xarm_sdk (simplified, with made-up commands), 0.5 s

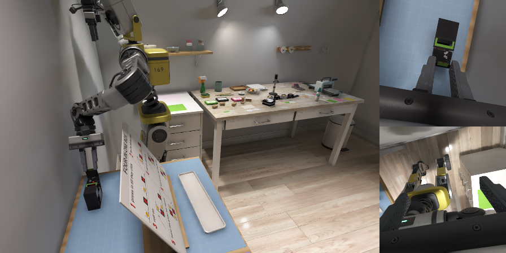R 228 -170 1310, 0 0 -100, 0 -100 0, 110. L 261 437 904, 1 47 -89, 100 -2 0, 23. Base. Camera 80 1128 1372, -25 -86 -44, -96 28 -1
right.set_servo_cartesian([228.1, -170.5, 1309.6, -180.0, 0.1, -0.1])
right.set_gripper_position(850)
left.set_servo_cartesian([261.1, 437.2, 903.7, -179.8, -27.7, 88.5])
left.set_gripper_position(177)
base.move(0.0, 0.0, 0.0)

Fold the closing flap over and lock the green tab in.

right.set_servo_cartesian([228.0, -170.4, 1309.7, -180.0, 0.0, -0.1])
left.set_servo_cartesian([260.6, 430.2, 902.1, -179.9, 3.7, 88.5])
left.set_gripper_position(147)
base.move(-0.2, 0.0, 0.0)
